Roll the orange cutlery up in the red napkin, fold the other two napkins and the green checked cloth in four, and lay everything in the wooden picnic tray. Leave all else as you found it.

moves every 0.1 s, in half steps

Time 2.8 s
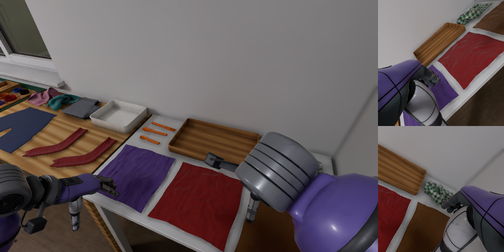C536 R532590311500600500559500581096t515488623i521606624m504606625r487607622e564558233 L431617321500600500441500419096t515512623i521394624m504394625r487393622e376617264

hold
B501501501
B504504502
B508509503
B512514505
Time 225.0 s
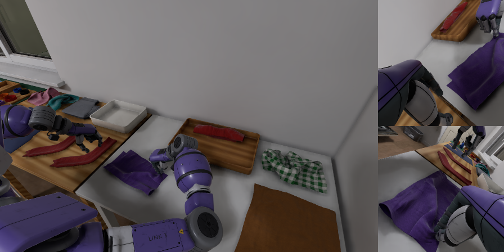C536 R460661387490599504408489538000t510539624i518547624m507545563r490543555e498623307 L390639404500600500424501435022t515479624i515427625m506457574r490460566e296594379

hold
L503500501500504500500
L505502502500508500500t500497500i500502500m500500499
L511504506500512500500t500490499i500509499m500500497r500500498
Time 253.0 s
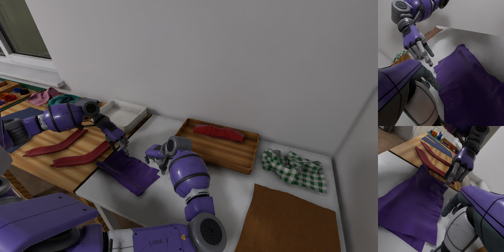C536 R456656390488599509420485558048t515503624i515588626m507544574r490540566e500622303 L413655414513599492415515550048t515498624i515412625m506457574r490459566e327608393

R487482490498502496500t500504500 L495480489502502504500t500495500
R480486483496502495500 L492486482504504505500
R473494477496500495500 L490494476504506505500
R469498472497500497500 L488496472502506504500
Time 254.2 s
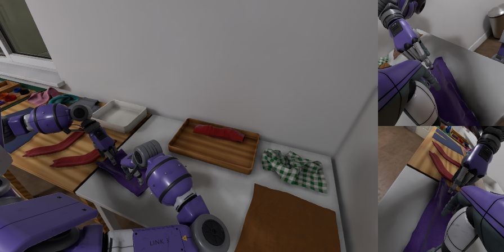C536 R437652373497600503421496562045t515505624i515588626m507544574r490540566e502621301 L405652397503600499421503561046t515495624i515412625m506457574r490459566e318604391

R472504475497502497500 L488502477502506504500
R479508481498500496500 L491508480
R486514488499500498500 L495514489501502502500
R493518494 L498518494
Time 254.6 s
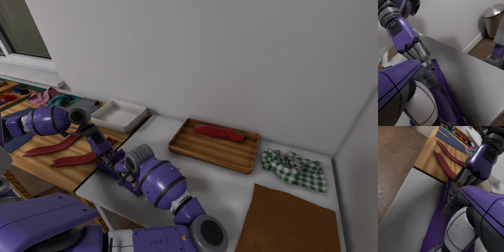C536 R433654369499600501422499562045t515505624i515588626m507544574r490540566e501622301 L403654394501600499422501563046t515495624i515412625m506457574r490459566e316604390

R499522498 L499522498
R500522500 L500522500
R501522502 L501522502
R501520502 L500520500
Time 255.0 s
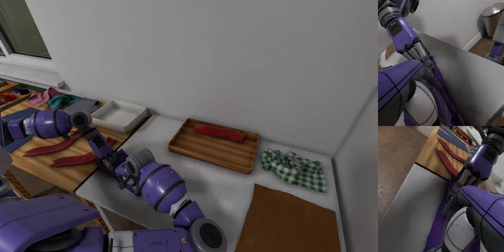C536 R433659369499600501422499562045t515505624i515588626m507544574r490540566e500624300 L403659394501600499422501563046t515495624i515412625m506457574r490459566e316606389

R500518500 L500516500
R500514500 L500514500
R500512500 L500514500
R500514500 L500514500
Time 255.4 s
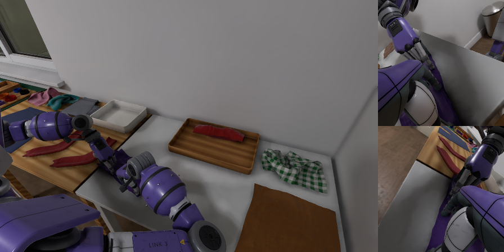C536 R432662369499600501422499562045t515505624i515588626m507544574r490540566e500625299 L403662394501600499422501563046t515495624i515412625m506457574r490459566e316607389

R500514500 L500514500
R500512500 L500514500
R500508500 L500510500
R502510499 L500506500
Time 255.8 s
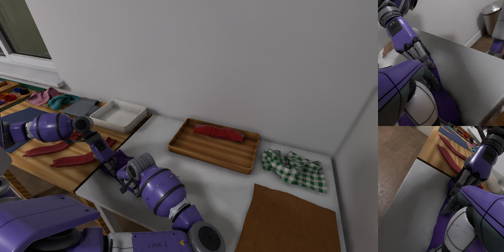C536 R432664369500600501422499562046t515505624i515588626m507544574r490540566e499626299 L403664394501600500422501563046t515495624i515412625m506457574r490459566e317608389

R502510499
Lt500499501
L500506500
hold
Rt500501501
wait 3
Rt501508500i501492500m500500498r500500499
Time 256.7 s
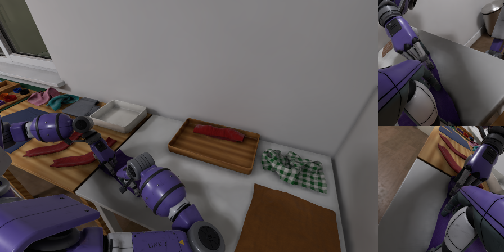C536 R432664369500600501422500562045t515505625i515588626m507544574r490540566e499626299 L403663394501600500422500563045t515495625i515412625m506457574r490459566e317608389

Rt501517499i501483499m500500497r500500497
Rt502525498i502477498m500500497
Rt501520498i501485498m500500497r500500497 Lt501499499
Rt501514498i500492498m500500497r500500497
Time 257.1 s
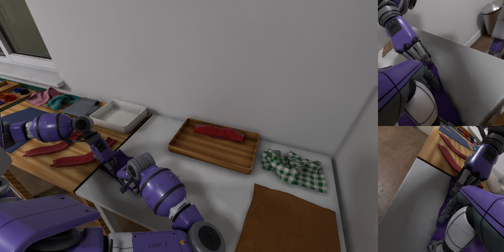C536 R433664369500600501422500562017t515523624i516566624m507544571r490540562e499626299 L403663394501600500422500563046t515495625i515412625m506457574r490459566e317608389

Ri500498500m500500497
Rt500502501i499501501m500500497r500500497
Rt500500501m500500497r500501498
hold
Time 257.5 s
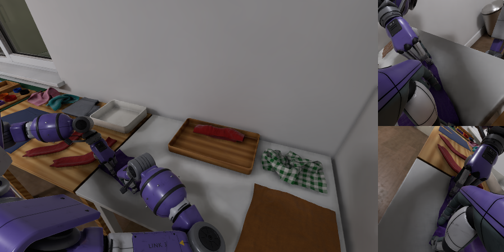C536 R433664369500600501422499562013t515527623i516566624m507544567r490541559e499626299 L403664394501600500422501563046t515495624i515412625m506457574r490459566e317608389

Rm500500501r500501501
Rt500499501i500501501m500500502r500500502 Lt500499501
R500508500i500502501m500500503r500499503 L500504500i499500501
R500504500m500500503r500499503 L500502500t500498501
R500500500i499500500m500500503 L500496500
